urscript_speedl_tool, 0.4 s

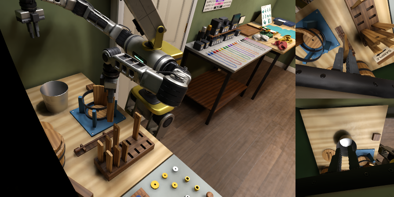R -499 472 993, 0 100 0, 58 0 81, 16. L -81 594 711, 1 100 -4, 5 -4 -100, 9. Base. Camera 864, 9 62 78, 99 -14 0

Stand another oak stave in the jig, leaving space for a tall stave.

speedl(in_tool([0.000, 0.000, 0.000, 0.00, 0.00, 0.00]), a=5) # right
rq_move(217) # right
speedl(in_tool([-0.140, -0.180, -0.047, -0.06, 0.05, -1.06]), a=5) # left
rq_move(255) # left
set_base([0.000, 0.000, 0.000])
